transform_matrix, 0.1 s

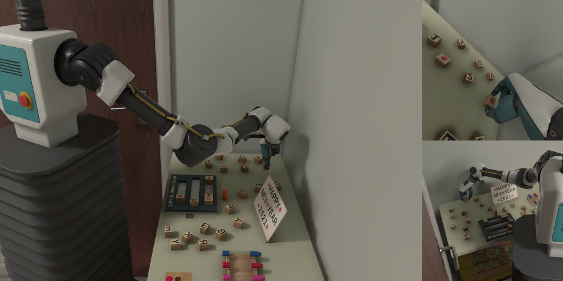R 474 -531 883, 5 -8 -100, 88 48 1, 11, tips 15 29 124, 15 66 125, 7 44 68, -9 40 60, -21 39 54. Base. Camera -670 -852 1583, 80 39 -46, 45 -89 2
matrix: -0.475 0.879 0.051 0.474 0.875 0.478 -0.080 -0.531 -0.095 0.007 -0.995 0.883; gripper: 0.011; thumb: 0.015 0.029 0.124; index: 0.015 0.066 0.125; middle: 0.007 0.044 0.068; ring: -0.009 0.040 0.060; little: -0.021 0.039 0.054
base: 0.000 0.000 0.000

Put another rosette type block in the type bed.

matrix: -0.685 0.725 0.069 0.440 0.723 0.688 -0.060 -0.489 -0.091 0.009 -0.996 0.895; gripper: 0.000; thumb: 0.017 0.042 0.121; index: 0.017 0.053 0.121; middle: 0.007 0.043 0.066; ring: -0.009 0.040 0.057; little: -0.021 0.040 0.052
base: 0.000 0.000 0.001
